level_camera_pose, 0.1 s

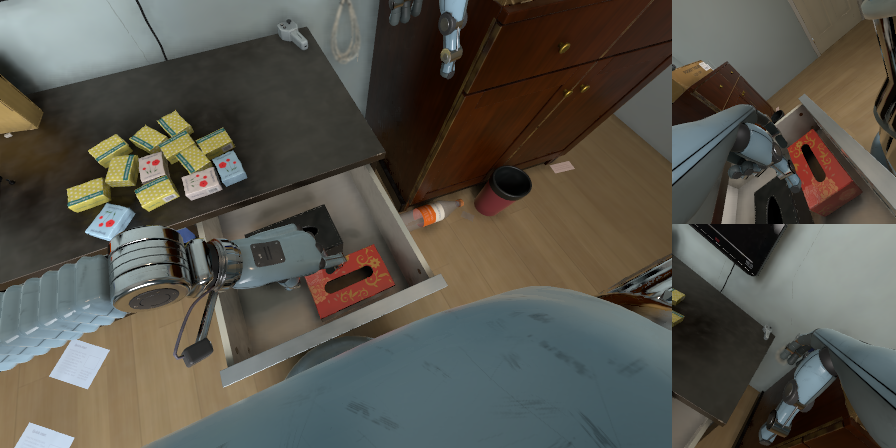R 123 232 400, 0 100 0, -39 0 92, 108, tips 16 23 126, 25 155 127, 7 155 127, -11 156 122, -28 156 103. L -45 463 117, -4 100 -3, -92 -5 -38, 29, tips 17 -52 128, 16 -126 127, 7 -69 82, -9 -63 72, -21 -60 63. Camera 1088, 0 91 43, 100 0 0
R531558350500600500461500592108t500500500i500500500m500500500r500500500l500500500 L489616279496600497408495462029t500500500i500500500m500500500r500500500l500500500

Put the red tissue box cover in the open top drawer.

done
